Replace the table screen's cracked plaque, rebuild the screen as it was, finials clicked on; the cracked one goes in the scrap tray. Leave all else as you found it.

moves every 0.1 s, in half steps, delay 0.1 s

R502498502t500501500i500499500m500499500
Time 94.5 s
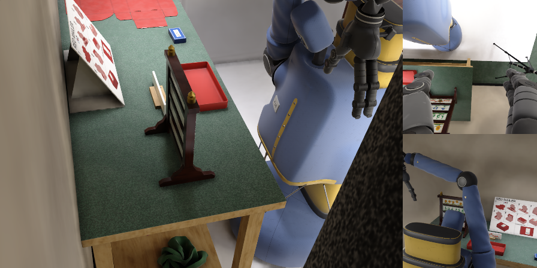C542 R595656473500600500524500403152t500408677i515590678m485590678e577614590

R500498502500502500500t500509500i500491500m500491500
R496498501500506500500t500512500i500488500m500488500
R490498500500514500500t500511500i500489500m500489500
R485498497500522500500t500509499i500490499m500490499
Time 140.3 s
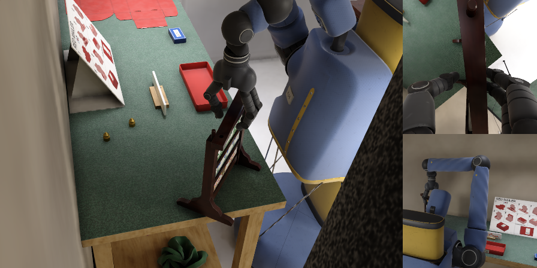C542 R528686477504600503588498452045t500466676i515533678m485533678e536594590

R533490564498494498500e484496575
R530492561498496498500e489498570
R526494551498496498500
R522494542498496500500
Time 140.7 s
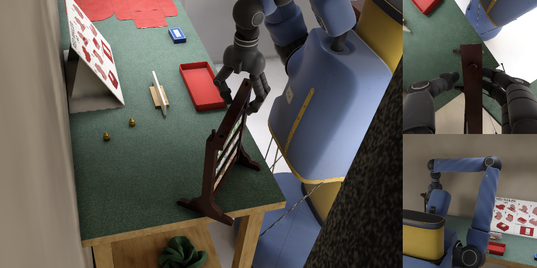C542 R534684490504600500589496455045t500466676i515533678m485533678e533593607

R516494527
R512498516
hold
hold
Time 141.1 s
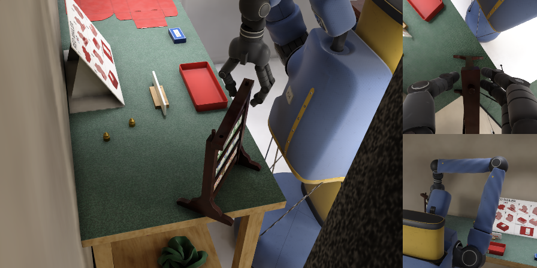C542 R538683498503600498590496457045t500466676i515533678m485533678e532593615

hold
R504498499500498498500t500501500i500499500m500498500
R506498501t500504500i500495500m500495500
R504500501
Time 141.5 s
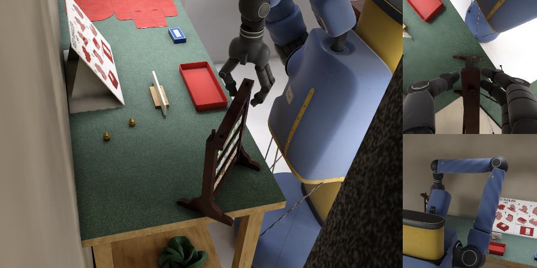C542 R538683498504600498590495458045t500466676i515533678m485533678e531594615

Rt500504500m500495500
Rt500504500i500495500m500495500
Rt500504500m500495500
Rt500504500i500496500m500495500
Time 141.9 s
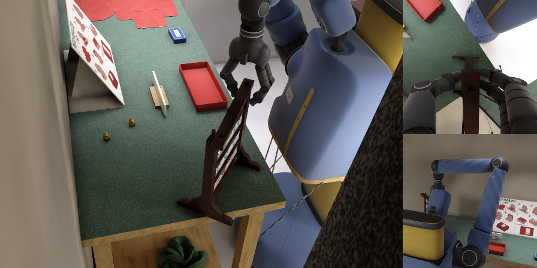C542 R538684499505600498591495458034t500470676i515528678m485527678e531594616

Rt500504500i500496500m500495500
Rt500504500i500496500m500495500
Rt500504500i500496500m500495500
Rt500504500i500496500m500501500
Rt500499500i500496500
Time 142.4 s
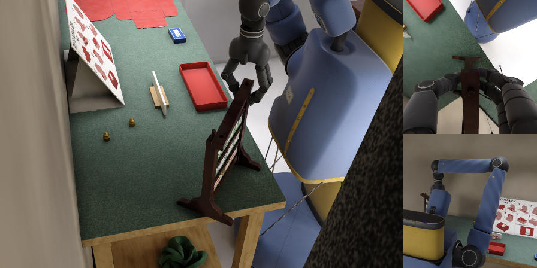C542 R539684499505600498591495458023t500476676i515521678m485522679e531594616

Ri500495500m500501499
Rt500505498i500497499m500493498
Rt500516495i500490496m500486496
Rt500517494i500489495m500486496
Rt500519493i500487495m500485495
R502496498t500520491i500485494m500482493
R503494497t500523490i500484493m500480492
R503492497t500525489i500482493m500478492
R502490498
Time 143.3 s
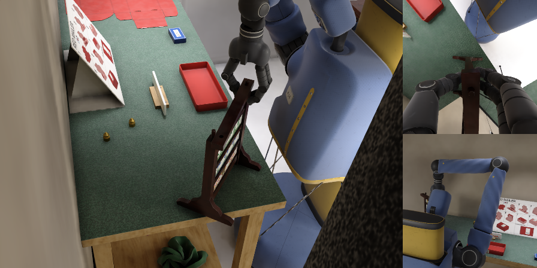C542 R539684499505600498591495458018t500479676i515518677m485521678e531594616

hold
Ri500484493m500477491
Rt500524488i500490496m500473489
Rt500525488i500496499m500471488
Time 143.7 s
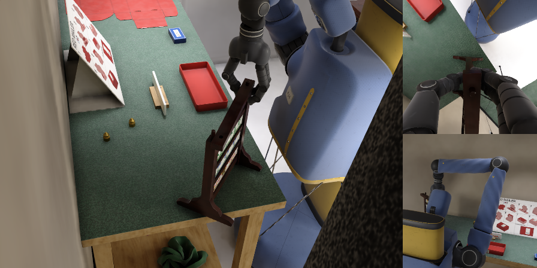C542 R538683499505600498591495459012t500481676i515509674m485523679e531594616

hold
R500494500
R498494502502500500500
R497494503502498500500
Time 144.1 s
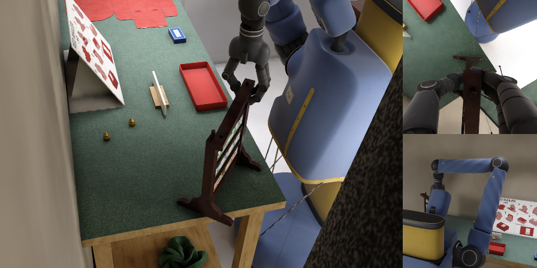C542 R538683499505600498591495459012t500481676i515508674m485523679e531594616

R495494503500498502500
R493494506500498502500
R493494506500496500500i500496499m500470487
R493488504500496500500
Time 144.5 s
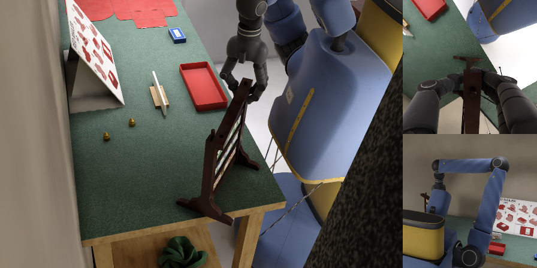C542 R537683500505600499592495462011t500482675i515509675m485523679e531593617

R493488504
R493490504500498502500
R493492504500496500500
R493492504500496500500i500497499m500469486
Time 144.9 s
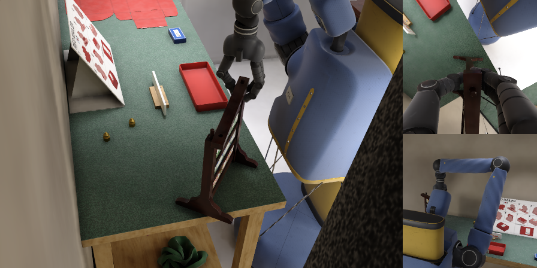C542 R535683501505600499594495465011t500482675i515508675m485523679e532593618

R493492504500496500500
R493492504500498502500
R492494502500498502500
R492494502500496500500i500498500m500468486
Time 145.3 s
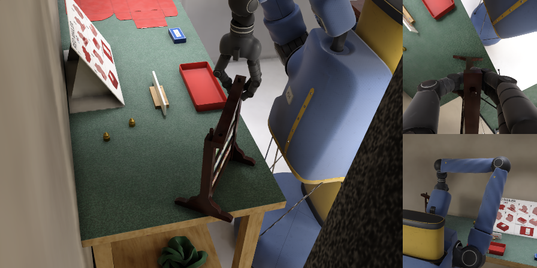C542 R532683502505600499595495468011t500482675i515509675m485523679e532593619

R492492502500496500500
R492494502500496500500
R492494502500496502500
R492492502500498502500
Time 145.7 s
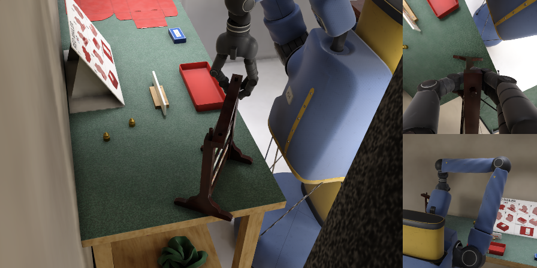C542 R530683503505600499596495472011t500482675i515509676m485523679e532593620

R492492502500498500500e505496503
R490494502500496500500e505496503
R490494502500496502500t500523489i500499500m500467485e504498501
R492494500500496502500e504498501
